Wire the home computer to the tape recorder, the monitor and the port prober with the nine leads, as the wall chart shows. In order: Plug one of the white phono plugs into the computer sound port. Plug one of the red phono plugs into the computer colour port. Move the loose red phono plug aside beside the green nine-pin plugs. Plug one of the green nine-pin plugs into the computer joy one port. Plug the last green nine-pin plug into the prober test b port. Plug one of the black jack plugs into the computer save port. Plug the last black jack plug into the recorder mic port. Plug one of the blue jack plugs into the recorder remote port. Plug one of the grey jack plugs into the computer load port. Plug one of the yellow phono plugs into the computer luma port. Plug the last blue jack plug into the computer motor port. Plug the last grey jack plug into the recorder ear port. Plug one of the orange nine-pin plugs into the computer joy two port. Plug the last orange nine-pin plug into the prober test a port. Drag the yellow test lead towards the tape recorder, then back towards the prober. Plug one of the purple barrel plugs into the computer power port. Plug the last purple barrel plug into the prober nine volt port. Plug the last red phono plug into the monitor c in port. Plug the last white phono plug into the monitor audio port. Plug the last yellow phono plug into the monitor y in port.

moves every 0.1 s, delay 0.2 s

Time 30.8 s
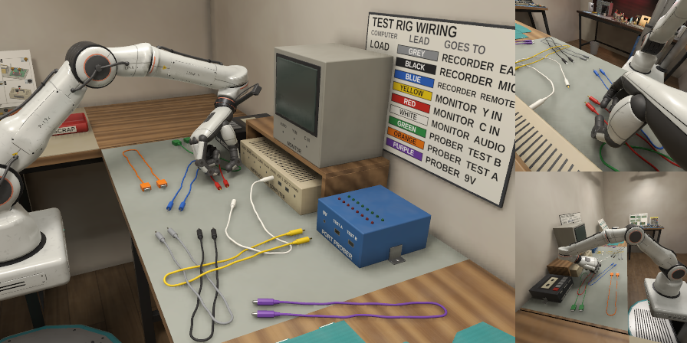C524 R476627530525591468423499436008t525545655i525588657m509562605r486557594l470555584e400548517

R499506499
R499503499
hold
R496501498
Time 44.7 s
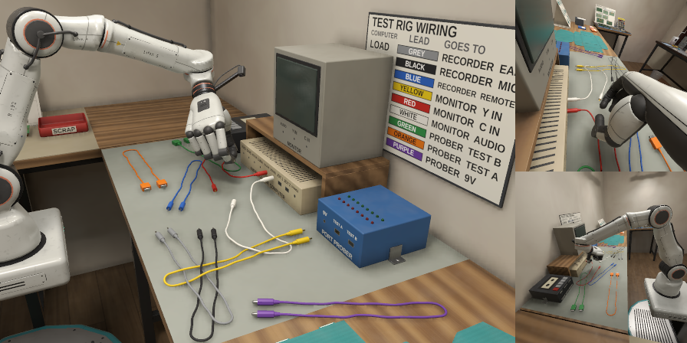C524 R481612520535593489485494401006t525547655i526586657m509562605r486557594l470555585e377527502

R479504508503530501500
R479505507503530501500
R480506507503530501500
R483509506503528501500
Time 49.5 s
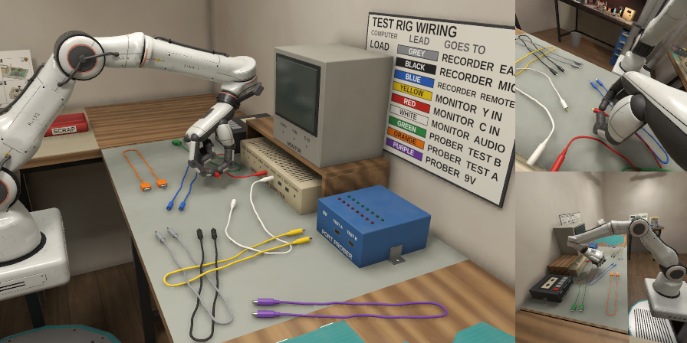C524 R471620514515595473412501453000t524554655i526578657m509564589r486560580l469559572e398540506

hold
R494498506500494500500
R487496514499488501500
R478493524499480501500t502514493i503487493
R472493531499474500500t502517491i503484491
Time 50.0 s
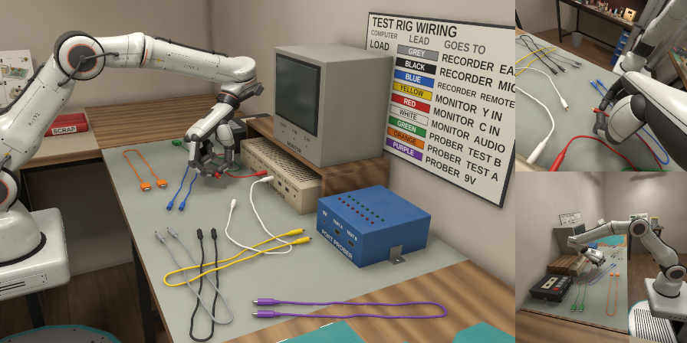C524 R470620516516595474415500447000t524554655i526578657m509564589r486561579l469559572e395538507

R468492536499471500500t503519490i504482489
R467491537499469500500t503521488i504480487
R467492537500468500500t504524486i505478485
R466493537500468500500t504525486i505477485
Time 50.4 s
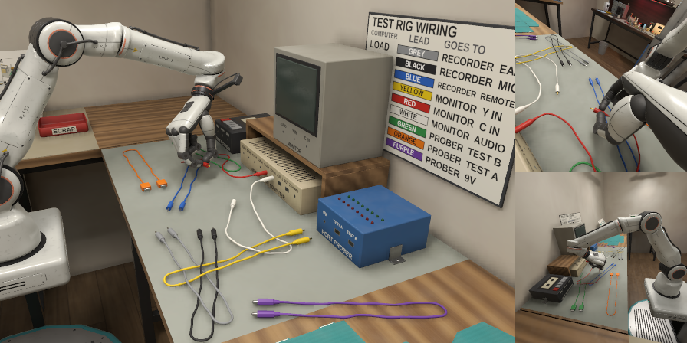C524 R458617531525595481442499419000t524554655i526578657m509564589r486561579l469559572e379530509

R465495539501468500500
R466497538501469500500
R466500539501469500500
R467503539502469500500
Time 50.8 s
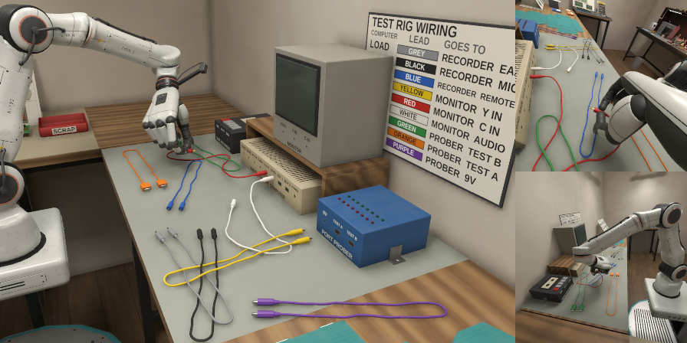C524 R444615548532595495487499401000t524554655i526578657m509564589r486561579l469559572e363524505

R467506539502470501500
R466508539501470501500
R468510538501471501500
R468512539501472501500
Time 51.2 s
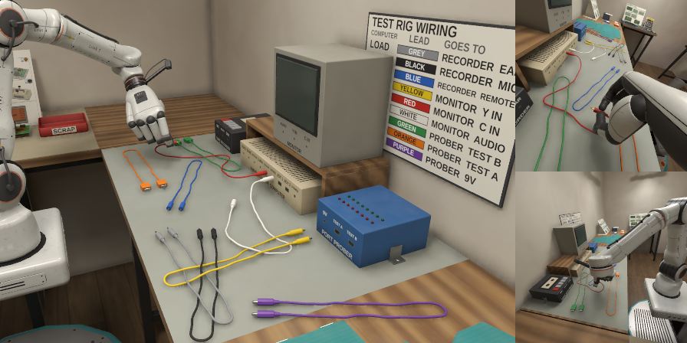C524 R430617567531595510533499406000t524554655i526578657m509564589r486561579l469559572e355521501

R471512537501475501500
R474513535501477502500
R481513528501481502500
R489513520501487502500
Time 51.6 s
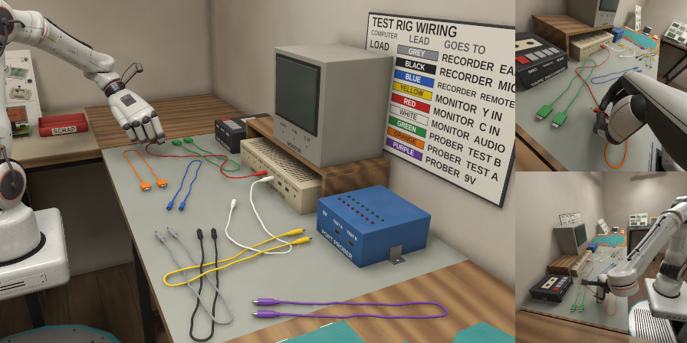C524 R417622582525595520564499423000t524554655i526578657m509564589r486561579l469559572e351521501

R496513513501493501500
R501511507501498501500
R503506502
Rt503521488i504480488m500500499r499501499
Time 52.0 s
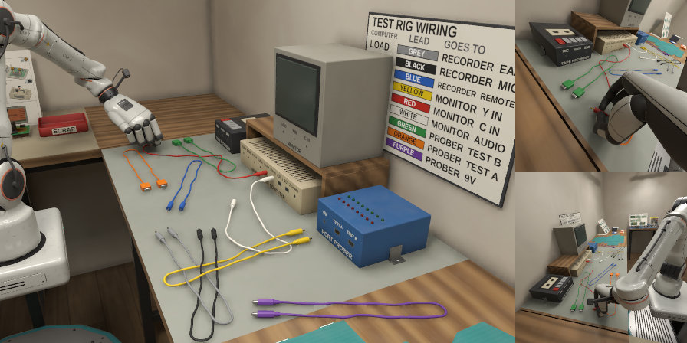C524 R411629593519595524579500439000t524554655i526578657m509564589r486561579l469559572e351522504

Rt502517491i503484491m500501497r499502498l500501498
Rt502512493i502488493
R500500499t502511494i502489494m500500499r500500499l500500499
Rm500499501l501499501
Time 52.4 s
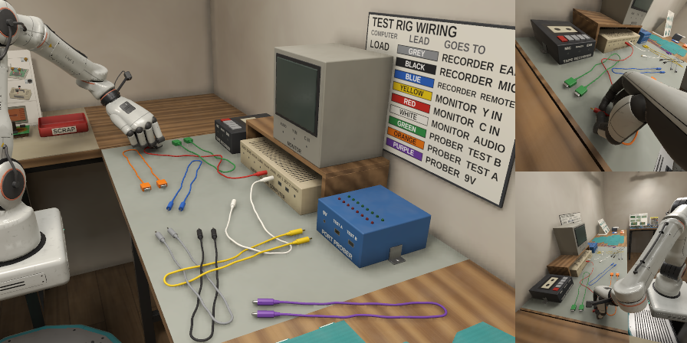C524 R412630593518595525579501439000t524554655i526578657m509565587r485562578l468560571e351522505

hold
hold
hold
Rt502510495i502490495m500500501r500500501l500500501
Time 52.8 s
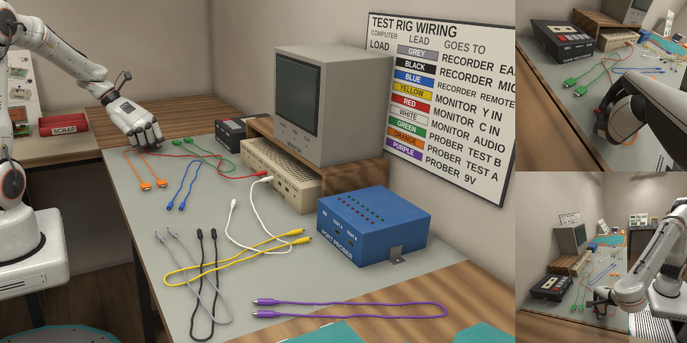C524 R412630593518595525579501438000t524554655i526578657m509564587r486562578l468559571e351522505

Rt501505498i501495498r500500501
Rt500499500i500501500m500500499r500500499l500500499
Rt500499500m500500499r500500499l500500499
Rt500498500i500502500
Rt500498500i500502500
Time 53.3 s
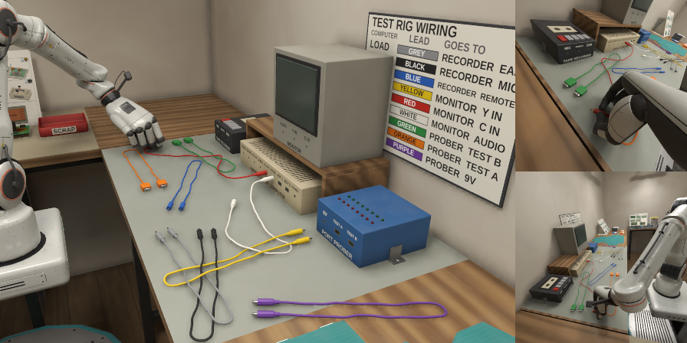C524 R412630594518595525579501438000t524552655i526579657m509564587r486561578l468559571e351522505

Rt500496500i499504500
Rt500496500i499505500m500499508r500496504l501500504
Rm499500510r500497509l502496506
Rm499501510r500498506l501498506
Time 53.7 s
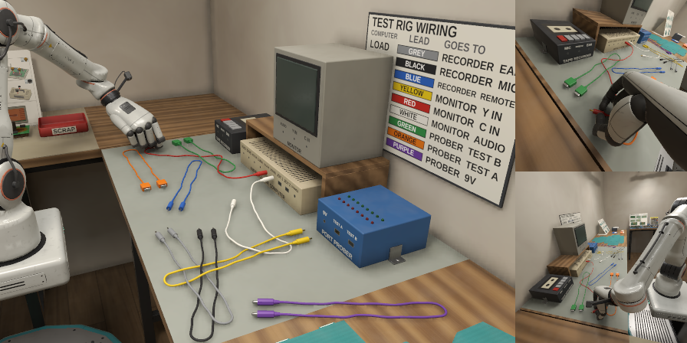C524 R412630593518595525579501438004t524549655i525584657m509563589r486560579l468559572e351522505

Rm500499505r500499509l501498508
Rm500500503l501499506
Ri500499499m500500503r500500506l501499505
R499495498m500500503r500500503
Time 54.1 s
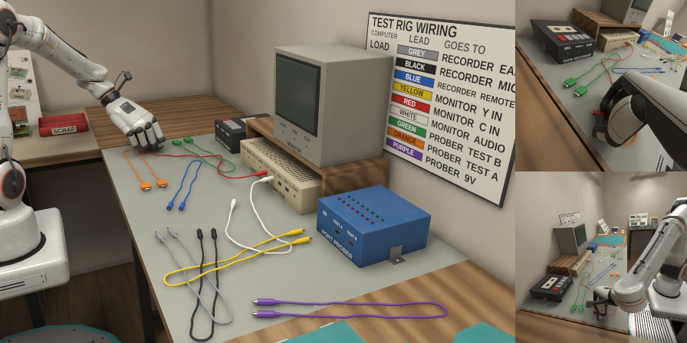C524 R412630593518595525579501438006t524547655i525586657m509563599r486557591l469556582e351522505

R498489497m500500503l501500502
R498483495m500500503
R497481495
R498485496m500500502
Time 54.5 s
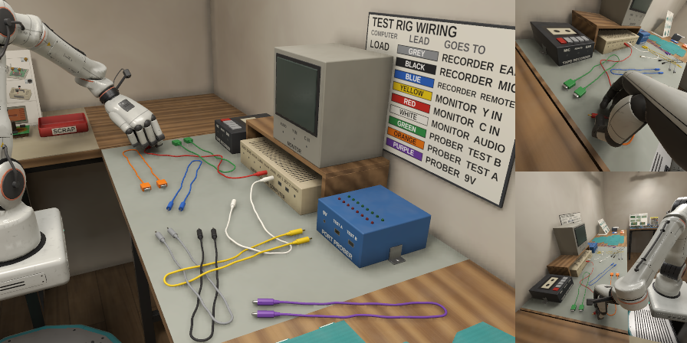C524 R411626593518595525579501438006t524547655i525586657m509563603r486557594l470555584e350521502

Rm500499502
R500499499
hold
hold
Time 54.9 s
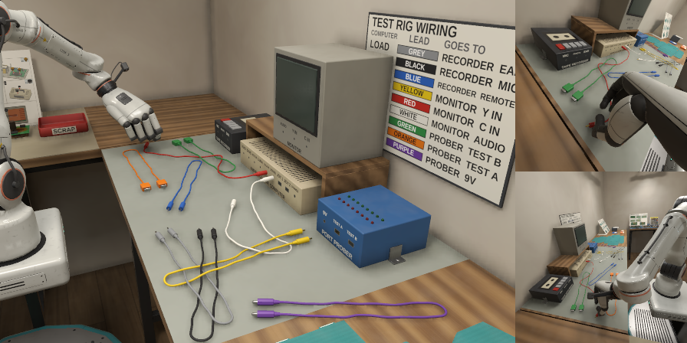C524 R410623592518595525579501438005t524547655i525586657m509562605r486557594l470555585e350520500

hold
hold
hold
hold
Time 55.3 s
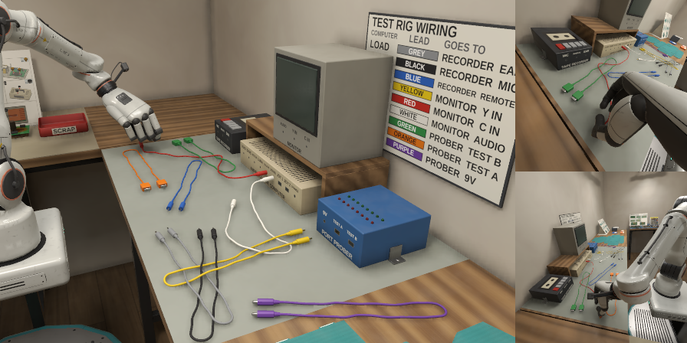C524 R410623592518595525579501438005t524547655i525586657m509562605r486557594l470555585e350520500

hold
hold
hold
R501491499t500502500i500499500
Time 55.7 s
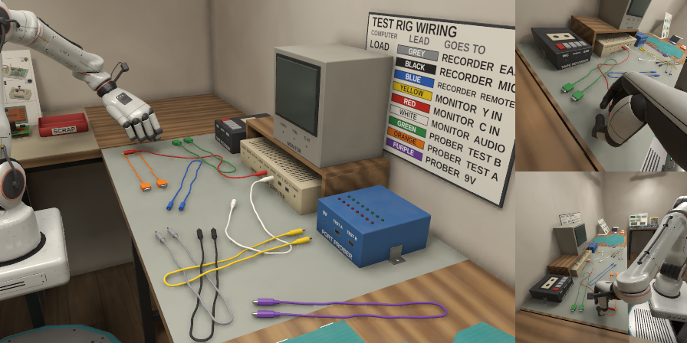C524 R410623592518595525579501438005t524547655i525586657m509562605r486557594l470555585e350520500

R503483499500498500500t501503499i501498499m500500499r500500499l500500499
R510481498498489499500t501500500i500499500m499500500r499500500l500501500
R517485498495479499500t501500500m500500501r500500501l500500501
R522488498494473499500t500499500r500500501l500500501
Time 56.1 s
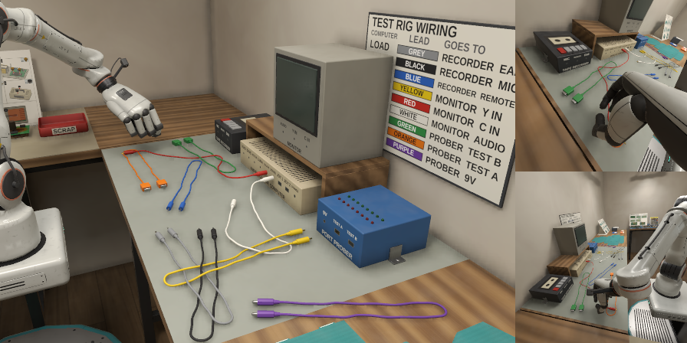C524 R412617592517595525583500444003t525549655i526585656m509561605r486557593l470556584e349520496

R525491498494471498500
R526494497494470498500t499500500
R526496498494470498500
R525498498495472498500
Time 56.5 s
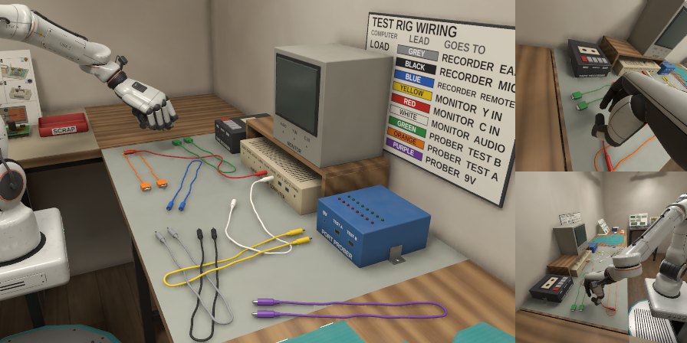C524 R422614591508598520598496483004t525548655i525585657m509561606r486557594l469555585e349518488

R523500498496474498500
R521501498496477498500
R518502498496480499500
R515504499497482499500
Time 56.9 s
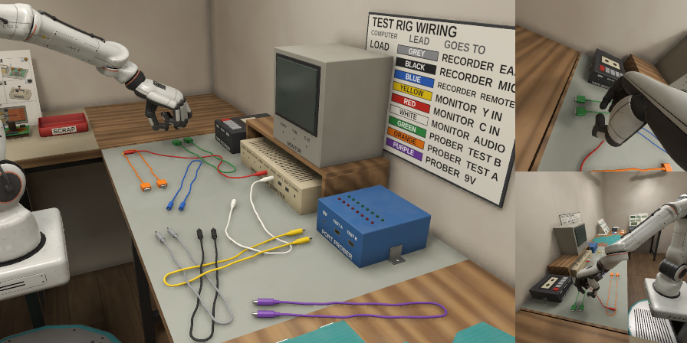C524 R431614591503599515598495520003t524549655i525585657m509561606r486557594l469555585e349518485

R513505500498483499500
R510507501498485499500
R507508502498487499500
R504509502499491499500
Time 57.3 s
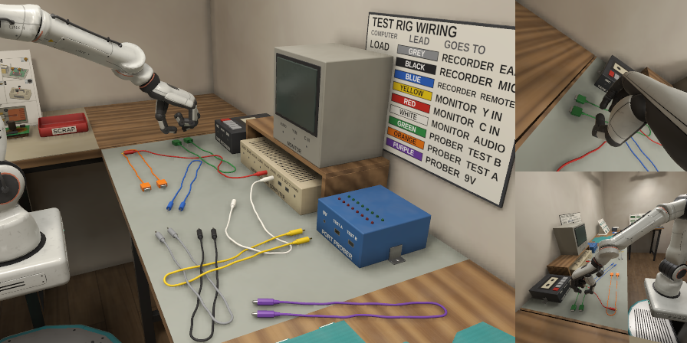C524 R437617591500600509588496548003t524549655i525585657m509561606r486557594l469555585e352518487

R501509502500494499500
R499510502500497500500
R497510502
R497507502
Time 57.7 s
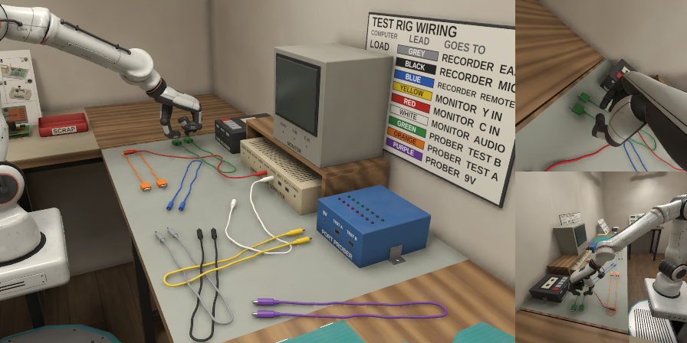C524 R438621592500600507582496557003t524549655i525585657m509561606r486557594l469555585e354519490

R499502500
hold
hold
hold
R496505504500499500500
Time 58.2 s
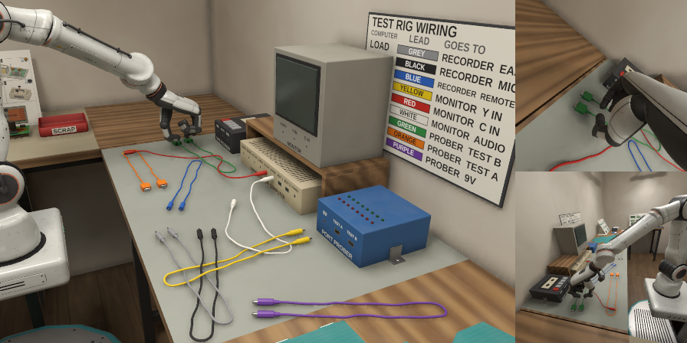C524 R438623593500600508582496557003t524549655i525585657m509561606r486557594l469555585e354519490

R493511508
R493514509
R494513507
R496512504
